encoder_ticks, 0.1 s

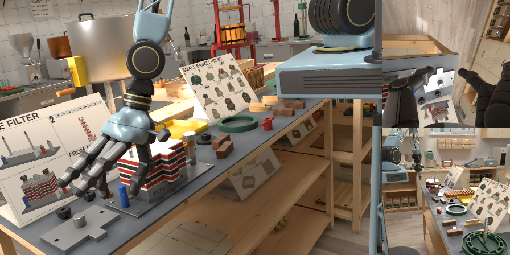R joints -50 39 8 119 14 0 -42, 416 570 143, 16 37 -92, 9 92 39, 58, tips 0 -42 176, 30 125 157, 0 39 178, -30 123 159. Torso joints 659. Base. Camera -110 1036 472, 54 -79 -30, -84 -52 -13
1484,2486,2139,3400,2202,2045,1573,58,0,-42,176,30,125,157,0,39,178,-30,123,159,659,0,0,2048

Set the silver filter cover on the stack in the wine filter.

1570,2525,2200,3303,2043,2187,1409,58,0,-42,176,30,125,157,0,40,178,-30,125,156,659,0,0,2048
